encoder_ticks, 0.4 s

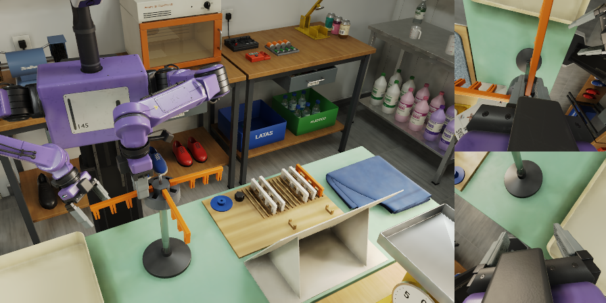R joints 125 46 45 140 50 41 -136, 391 -61 130, 35 44 -83, 78 -62 -1, 94. L joints 116 21 80 78 -27 -117 13, 531 61 310, 0 0 -100, -99 -13 0, 24. Torso joints 825. Base. Camera 1311 -13 1006, -74 29 -60, 34 94 3
3467,2572,2560,3642,2618,2512,503,94,3372,2283,2955,2937,1743,722,2195,24,825,0,0,2048

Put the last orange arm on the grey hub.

3466,2569,2563,3641,2619,2513,504,94,3470,2360,2945,2917,1880,582,2209,24,825,0,0,2048
